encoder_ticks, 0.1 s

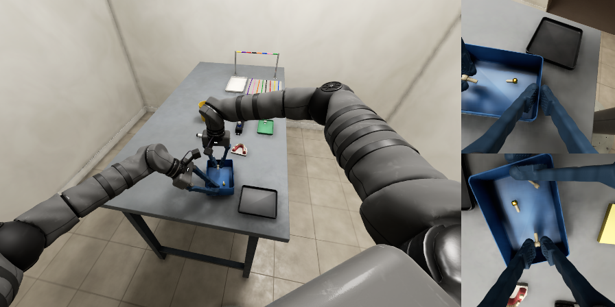R joints 90 30 -108 79 -112 85 -131, 608 -190 53, 1 -1 -100, 44 90 0, 9. L joints 64 14 -82 73 -92 70 -85, 499 -137 43, -26 -67 -69, -93 36 0, 1. Camera 96 -32 630, 66 -28 -70, -39 -92 0
3069,2395,814,2945,777,3017,561,9,2781,2204,1111,2880,1003,2839,1081,1

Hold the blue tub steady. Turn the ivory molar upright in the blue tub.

3088,2379,809,2953,749,3054,704,9,2782,2204,1111,2880,1003,2839,1081,0
